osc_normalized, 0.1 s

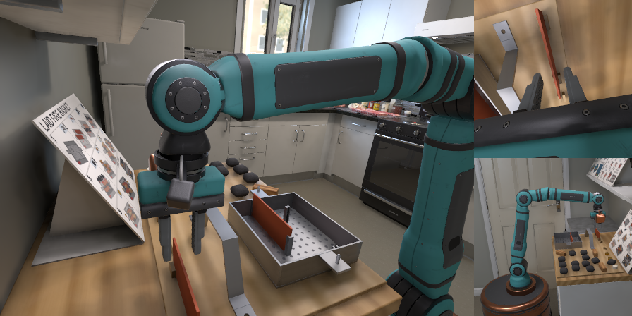R 716 100 101, 0 0 -100, 98 22 0, 34. Camera 716 420 355, -22 -92 -32, -98 20 7

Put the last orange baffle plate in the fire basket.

[0.002, -0.004, -0.054, 0.000, 0.000, 0.000, 0.39]
